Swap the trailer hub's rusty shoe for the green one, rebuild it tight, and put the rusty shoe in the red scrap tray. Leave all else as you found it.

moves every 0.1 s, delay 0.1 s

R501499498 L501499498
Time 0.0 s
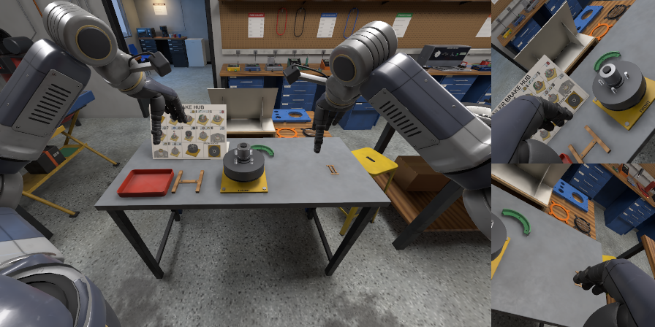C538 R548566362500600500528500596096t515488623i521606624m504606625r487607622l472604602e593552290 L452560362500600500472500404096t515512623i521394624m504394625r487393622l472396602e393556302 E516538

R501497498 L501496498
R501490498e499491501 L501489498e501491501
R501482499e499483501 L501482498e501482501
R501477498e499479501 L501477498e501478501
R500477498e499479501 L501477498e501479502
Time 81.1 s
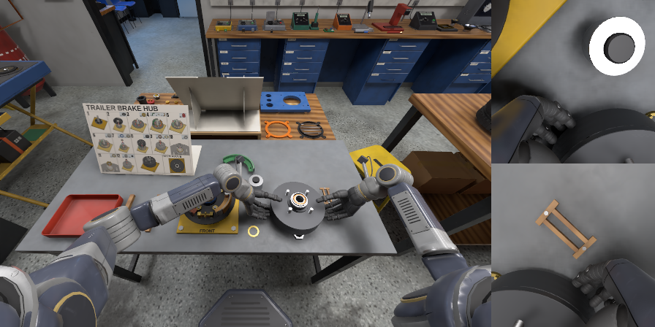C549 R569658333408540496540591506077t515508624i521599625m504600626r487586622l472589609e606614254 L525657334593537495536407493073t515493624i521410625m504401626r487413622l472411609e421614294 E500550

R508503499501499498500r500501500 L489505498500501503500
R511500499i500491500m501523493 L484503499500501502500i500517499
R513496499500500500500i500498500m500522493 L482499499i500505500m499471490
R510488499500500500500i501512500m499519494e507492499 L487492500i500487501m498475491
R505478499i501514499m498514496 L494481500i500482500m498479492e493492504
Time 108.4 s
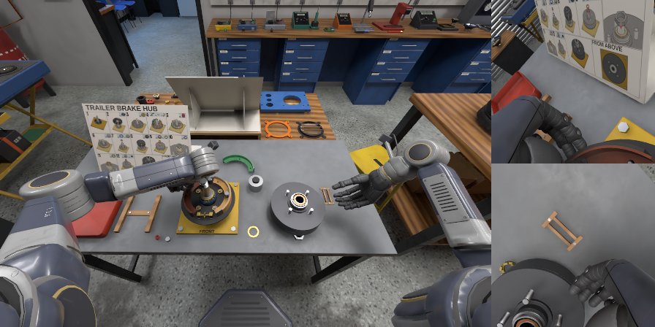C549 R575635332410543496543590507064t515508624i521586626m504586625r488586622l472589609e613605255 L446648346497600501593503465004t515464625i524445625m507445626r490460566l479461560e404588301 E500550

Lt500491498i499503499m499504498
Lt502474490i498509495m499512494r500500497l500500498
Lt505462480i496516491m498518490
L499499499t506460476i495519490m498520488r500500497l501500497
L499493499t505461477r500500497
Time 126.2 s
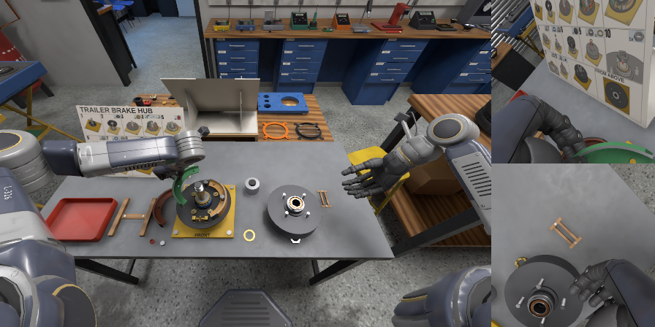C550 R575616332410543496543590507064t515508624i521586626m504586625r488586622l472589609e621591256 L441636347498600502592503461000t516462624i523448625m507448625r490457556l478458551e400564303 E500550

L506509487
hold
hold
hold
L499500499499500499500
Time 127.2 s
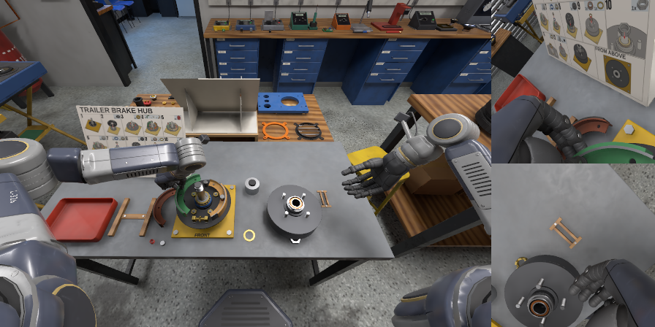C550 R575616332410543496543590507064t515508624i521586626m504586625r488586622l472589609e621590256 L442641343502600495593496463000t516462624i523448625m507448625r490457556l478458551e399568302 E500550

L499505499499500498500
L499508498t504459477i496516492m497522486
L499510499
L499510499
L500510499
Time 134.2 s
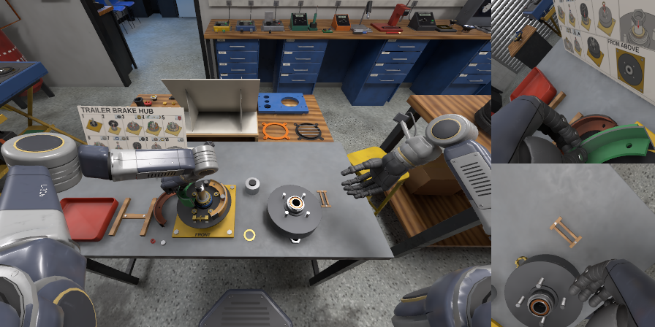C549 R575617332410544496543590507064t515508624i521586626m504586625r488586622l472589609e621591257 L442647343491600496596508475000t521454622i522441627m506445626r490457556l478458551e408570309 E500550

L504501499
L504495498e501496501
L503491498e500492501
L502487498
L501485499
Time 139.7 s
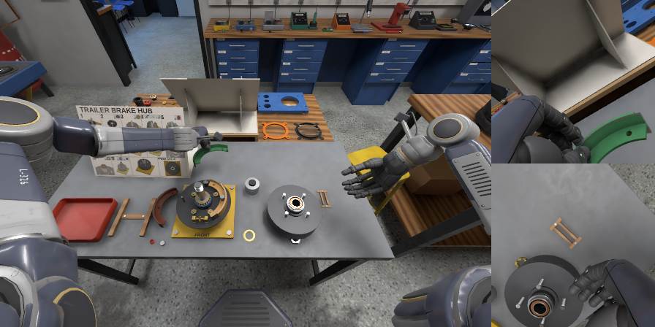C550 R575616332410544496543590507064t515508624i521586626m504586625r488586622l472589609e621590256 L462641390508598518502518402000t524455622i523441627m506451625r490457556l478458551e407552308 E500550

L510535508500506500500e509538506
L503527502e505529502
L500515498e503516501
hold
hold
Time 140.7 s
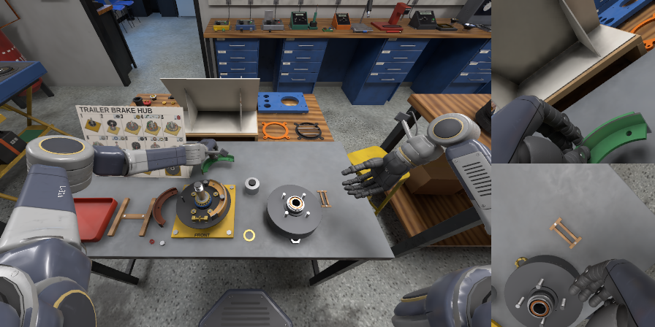C550 R575616332410543496543590507064t515508624i521586626m504586625r488586622l472589609e621590256 L466660393510597520495521402000t524455622i523441627m506450625r490457556l478458551e411573310 E500550

L500511498
L500509499t494472484i496522491m499509495
L500505499t496490496i499508497m500503498
Lt500501500i502499500m500499500
L499500498t499504500i504498500m500495501
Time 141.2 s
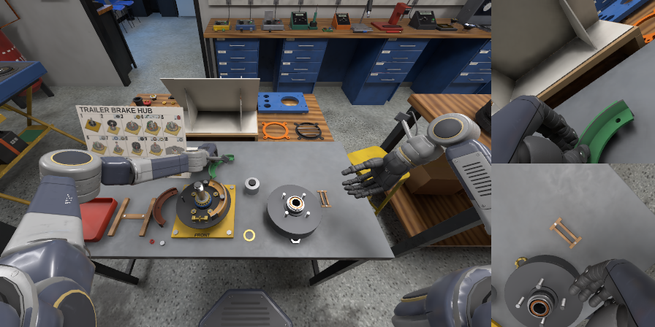C550 R575616332410543496543590507064t515508624i521586626m504586625r488586622l472589609e621590256 L466665393510597522496523403000t526455622i522439627m506451625r490457556l478458551e411581308 E500550

Lt498504500i501497500m500496500
Lt498504500i501497499m500495500
Lt493514502i501492499m500486501r500502504l500501504
Lt490517503i501493499l500501503
Lt488519502i501498499r500502507l501502505
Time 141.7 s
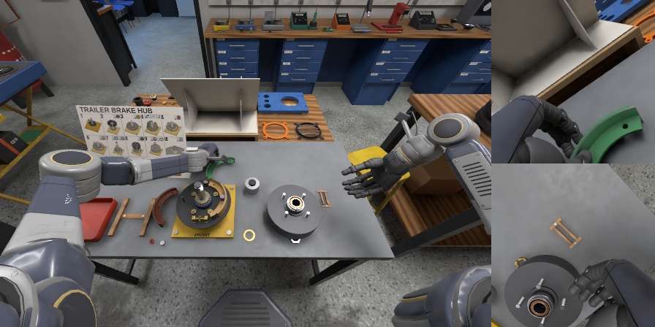C550 R575616332410543496543590507064t515508624i521586626m504586625r488586622l472589609e621590256 L466665393510597522496523403011t523462622i523432626m506440625r490458558l478459553e411581308 E500550

Lt489517502i500503500r500501504l500500503
L498501498t491516502i500504500r500500504l500500503
L498496499499499500500t492515502r500500502l500500502e503491504
L498490499498496501500t494513502r500500502
L501487500496491501500t497508501r500500502l501500501
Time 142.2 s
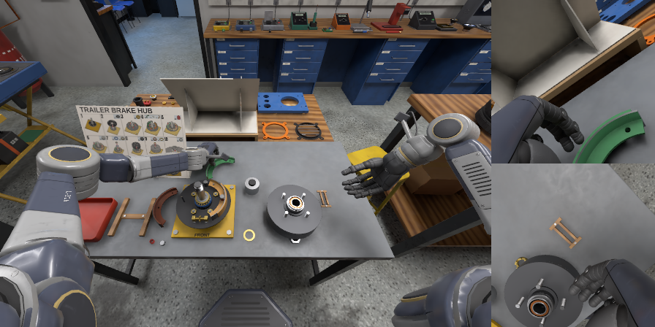C550 R575616332410543496543590507064t515508624i521586626m504586625r488586622l472589609e621590256 L466663393509597521497522402031t510480624i524434625m506434626r490459564l478460558e411578309 E500550

L502487501494487501500t504493500l501500501
L502489501493485502500t506489500r500501501
L502491502493484502500l500501501e521491510
L502492502492484502500t503495500e524492510
L501493501492485502500
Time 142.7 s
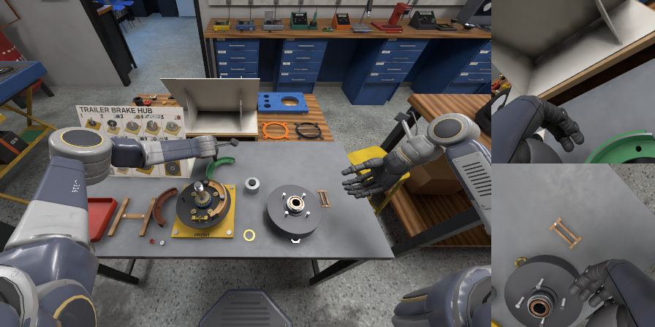C550 R575616332410543496543590507064t515508624i521586626m504586625r488586622l472589609e621590256 L467657394502599511523510403024t514473625i524434625m506434626r490460566l478461559e419572314 E500550

L501495500494488501500
L501496500496491501500
hold
hold
hold
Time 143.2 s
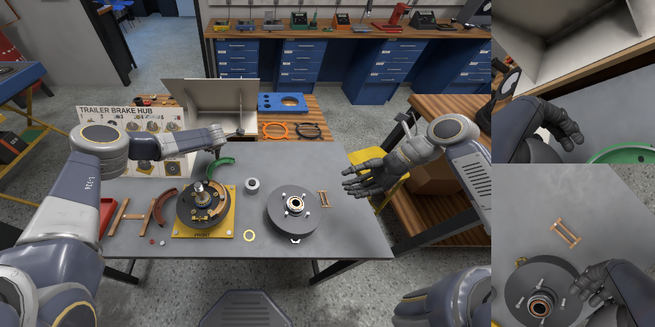C550 R575616332410543496543590507064t515508624i521586626m504586625r488586622l472589609e620590256 L467656394499600502539502408023t515472625i524434625m506434626r490460566l478461559e427571317 E500550

L499504499500496500500
L499508499500492500500
L500511500500490500500
L500513500501490500500
L500514499501494500500
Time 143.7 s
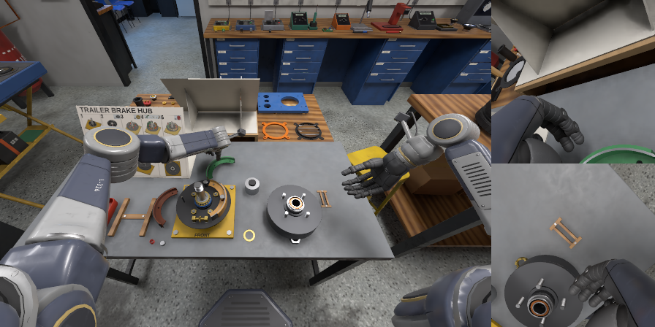C550 R575616332410543496543590507064t515508624i521586626m504586625r488586622l472589609e621590256 L467660394499600502550502413023t515472625i524434625m506434626r490460566l478461559e431574317 E500550

L499513499
L499508499
hold
hold
Lt500495500i500504500m500505500
Lt500494500i500505500m500506500
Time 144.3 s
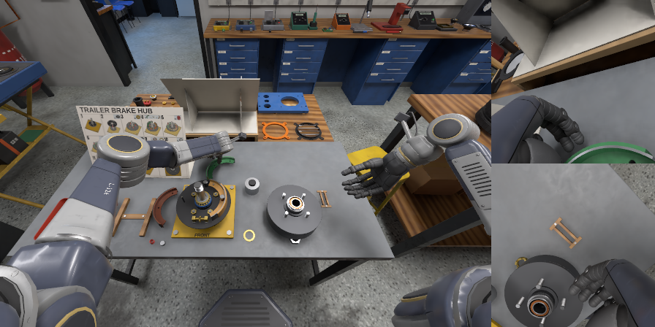C550 R575616332410543496543590507064t515508624i521586626m504586625r488586622l472589609e621590256 L468665394499600503553503415023t515472625i524434625m506434626r490460566l478461559e435578317 E500550

Lt500494500i500505500m500506500
Lt500494500i500505500m500506500
Lt500494500i500505500m500506500
Lt500494500i500505500m500506500
Lt500499499i500505500m500506499
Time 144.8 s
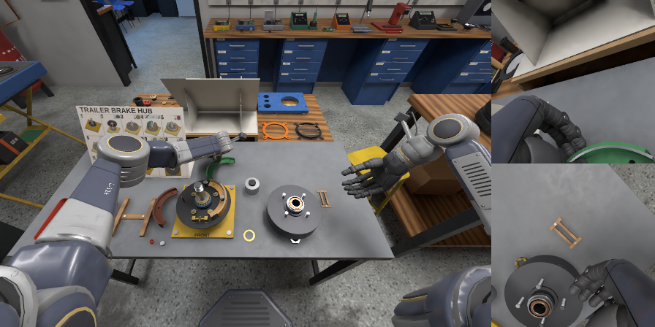C550 R575616332410543496543590507064t515508624i521586626m504586625r488586622l472589609e620590256 L468665394499600503553503415006t515464625i524442626m506444626r490460566l478461559e435578317 E500550

Li500506500m500501499
Lt501489497i499504499m500505497
Lt503471489i498509495m499512493r500499498l501499498
Lt505458478i496516491m498518489r500500497
Lt506457474i495520489m498521487l501499497
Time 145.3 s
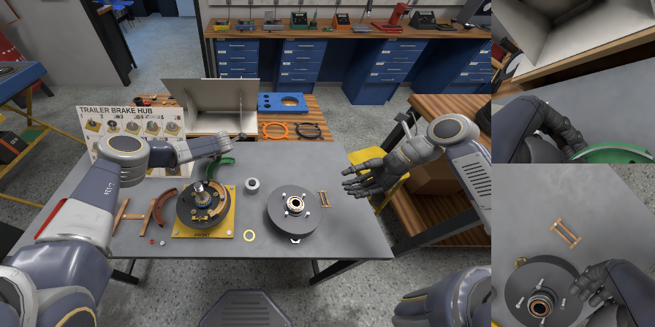C550 R575616332410543496543590507064t515508624i521586626m504586625r488586622l472589609e621590256 L468665394499600503553503415001t515462625i524446626m507446626r490460566l478461559e435578317 E500550

L499498499t505458475r500500497
L499494499i493519490r500500497l500500498
L499489499m498522487r500500497l500500498e500491502
L499482499r500500497l500500498
L499477499
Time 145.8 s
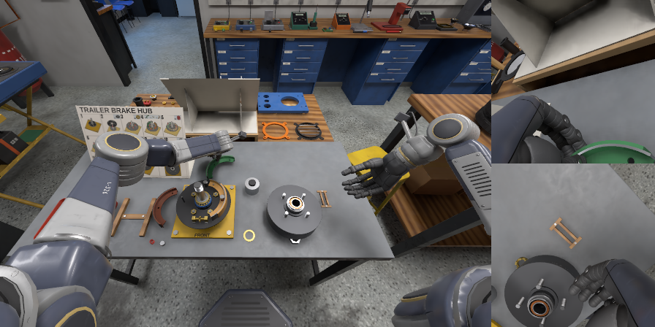C550 R575616332410543496543590507064t515508624i521586626m504586625r488586622l472589609e621590256 L468663394499600503553503415000t515460624i523446625m506446626r490460561l479460555e434576317 E500550

L499478498r500499497l500499498
L499482498
L499490499
Lr500499499l500499498
hold
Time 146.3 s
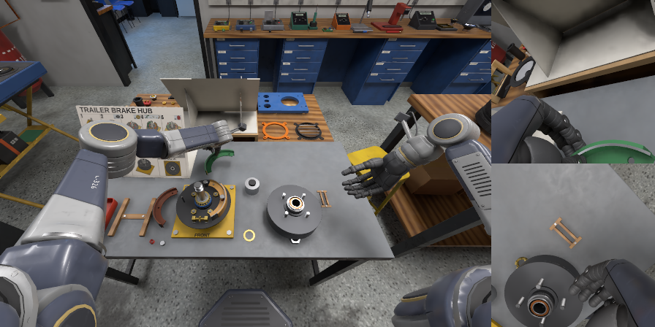C550 R575616332410543496543590507064t515508624i521586626m504586625r488586622l472589609e621590256 L468653394499600503553503415000t515460624i523446625m506446626r490459557l478459552e431571318 E500550

L499498499
Lr500499499
hold
hold
L498498499
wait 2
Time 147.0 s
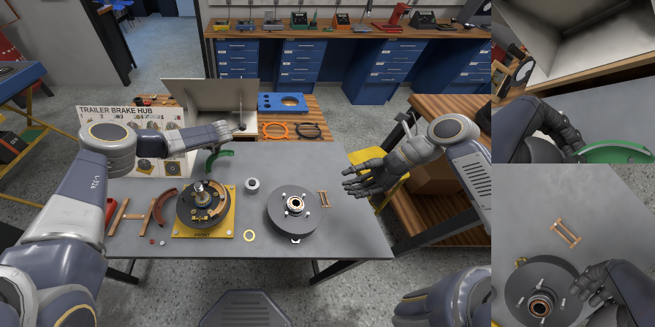C550 R575616332410543496543590507064t515508624i521586626m504586625r488586622l472589609e621590256 L467653394499600503553503415000t515460624i523446625m506446626r490458556l478458550e431571318 E500550

hold
L498488497499497500500
L495477495499494500500
L492466492500491500500e493479499
L488459487499489500500e491474499
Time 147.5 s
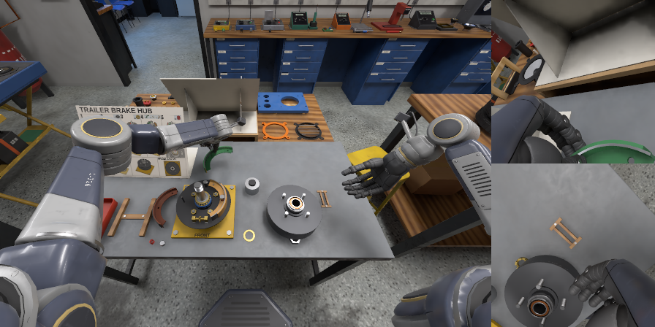C550 R575616331410543496543590507064t515508624i521586626m504586625r488586622l472589609e621590256 L466646393498600502558502419000t515460624i523446625m506446626r490458556l478458550e430568318 E500550

L481461480499487500500e485476496
L474470473499486500500e479480493
L468483467498487500500e474486490
L467491463499488500500e473487488
L469497460499487500500e474491487
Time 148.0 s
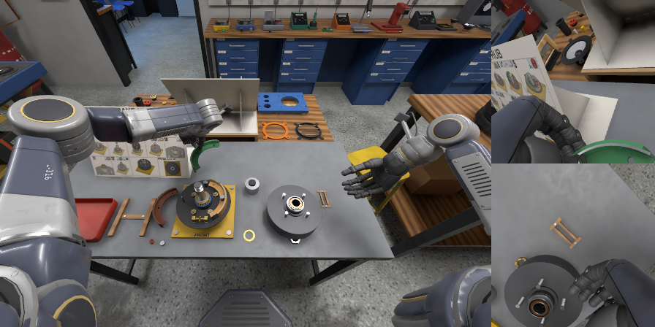C550 R575616332410543496543590507064t515508624i521586626m504586625r488586622l472589609e620590256 L453631380498600501576502435000t515460624i523446625m506446626r490458556l478458550e419556314 E500550

L473499457498487501500e477493487
L479501454498488501500e480496488
L485503452499488500500e483498489
L490505451499488500500e487499491
L494508453498489500500t505459476r500499500e491503494
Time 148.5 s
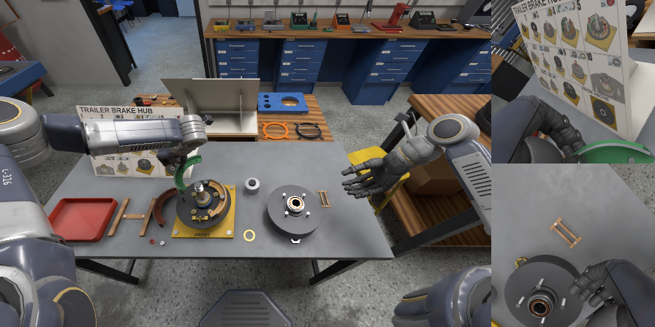C550 R575616332410543496543590507064t515508624i521586626m504586625r488586622l472589609e621590256 L442631356497600499589502454000t515460624i523446625m506446626r490458556l478458550e406551307 E500550

L501515465498493500500
L506521478499497500500
L506520489
L502515495
L500508498
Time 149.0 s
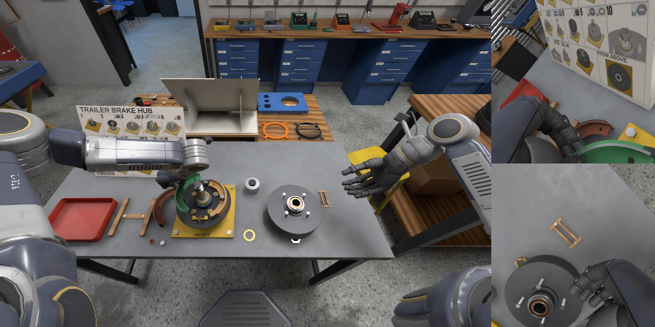C550 R575616332410543496543590507064t515508624i521586626m504586625r488586622l472589609e621590256 L443640343497600498593502462000t515460624i523446625m506446626r490457556l478458550e404556306 E500550

L500502498
hold
hold
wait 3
L500500499
hold
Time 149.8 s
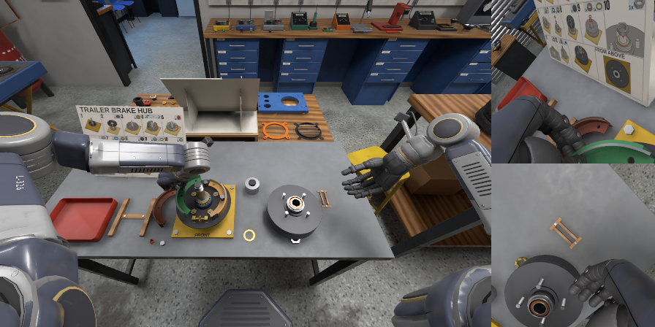C550 R575616332410543496543590507064t515508624i521586626m504586625r488586622l472589609e621590256 L443642342497600497593502462000t515460624i523446625m506446626r490457556l478458550e405558307 E500550

hold
hold
L499500500
L498501500
L499503499
L499505499
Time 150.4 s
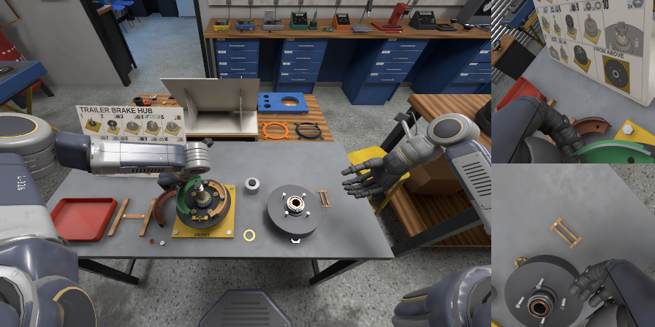C550 R575616332410543496543590507064t515508624i521586626m504586625r488586622l472589609e621590256 L443643343497600497593502462000t515460624i523446625m506446626r490457556l478458550e405559307 E500550

L499506499t504459476
L499505499
L500503499
hold
hold
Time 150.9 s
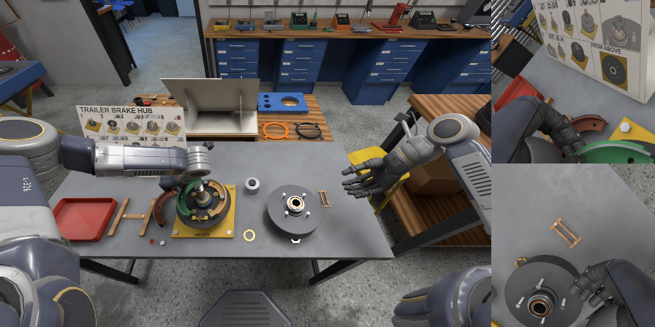C550 R575616332410543496543590507064t515508624i521586626m504586625r488586622l472589609e621590256 L443646343497600497593502462000t515460624i523446625m506446626r490457556l478458550e405561307 E500550

hold
L499501499e501497501
L498504499
L499506499
L500507499
L499504499
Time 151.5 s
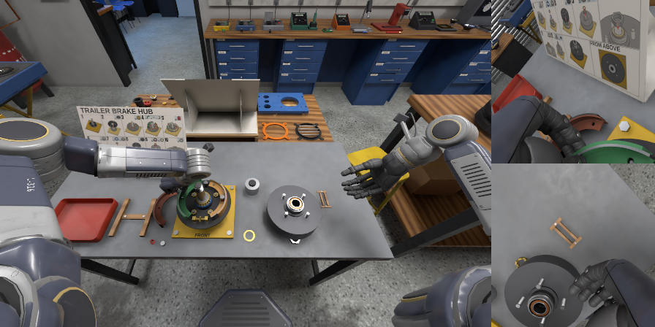C550 R575617332410543496543590507064t515508624i521586626m504586625r488586622l472589609e621591256 L443649343497600497593502462000t515460624i522446625m506446626r490457556l478458550e406562308 E500550

hold
hold
Lt502468484i498515493m498517490
Lt500488496i499505498m499506497
Lt500501500i499499500m500499500
